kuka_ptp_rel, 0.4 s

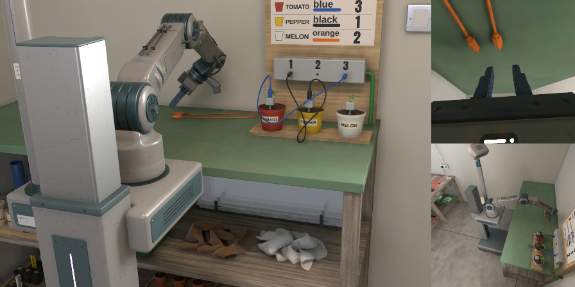R joints -5 66 0 52 43 76 64, 707 204 63, -18 66 -73, -97 -26 0, 30. Torso joints 536. Base. Camera -915 -595 540, 88 35 -33, 36 -93 -4

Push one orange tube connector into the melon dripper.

PTP_REL {A1 0.84, A2 6.13, A3 0.00, A4 -8.00, A5 -1.38, A6 3.52, A7 -1.13}
